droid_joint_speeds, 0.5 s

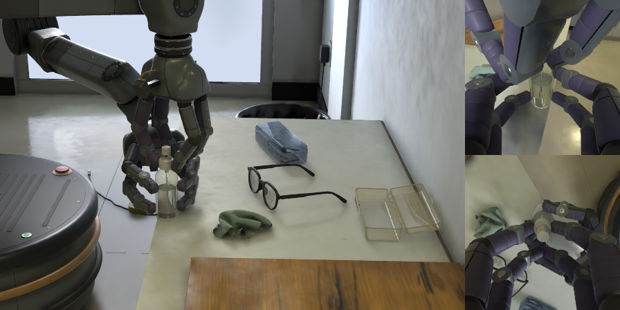R joints 15 72 -34 122 66 -85 -108, 509 -359 103, 0 0 -100, -86 51 0, 20, tips 22 -19 175, 22 20 175, -22 7 175, -22 -7 175. L joints 8 -5 -52 83 53 -29 38, 495 -377 42, 24 -92 -29, -97 -25 0, 28, tips 22 22 176, 22 -25 176, -22 -26 176, -22 24 176. Torso joints 341. Camera 617 -1554 585, -1 93 -37, 100 2 1

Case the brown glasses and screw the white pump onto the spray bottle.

[-0.06, -0.06, 0.10, -0.06, -0.02, -0.04, 1.14, 0.98, 0.000, 0.042, -0.021, 0.000, -0.058, -0.033, 0.000, -0.059, -0.040, 0.000, 0.059, -0.040, 0.00, 0.00, 0.00, 0.00, 0.00, 0.00, 0.00, 0.91, 0.000, 0.000, 0.000, 0.000, 0.000, 0.000, 0.000, 0.000, 0.000, 0.000, 0.000, 0.000, 0.000]
